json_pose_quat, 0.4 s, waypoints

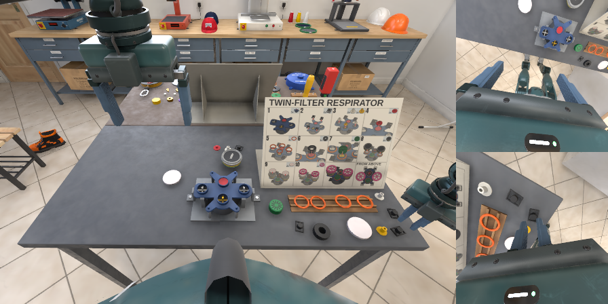R 361 -494 57, 1 0 -100, -78 -63 -1, 20. L 395 131 373, 0 0 -100, 0 -100 0, 110. Base. Head 0 45. Camera 111 0 571, 71 0 -70, 0 -100 0
{"right": {"position": [0.361, -0.494, 0.057], "rotation": [0.004, -0.902, 0.433, -0.002], "gripper": 0.020}, "left": {"position": [0.395, 0.131, 0.373], "rotation": [0.000, 1.000, 0.000, 0.000], "gripper": 0.110}, "base": [0.000, 0.000, 0.000], "head": [0.000, 0.780]}

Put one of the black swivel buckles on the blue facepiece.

{"right": {"position": [0.358, -0.494, 0.016], "rotation": [0.003, -0.902, 0.432, -0.001]}, "left": {"position": [0.395, 0.130, 0.373]}}
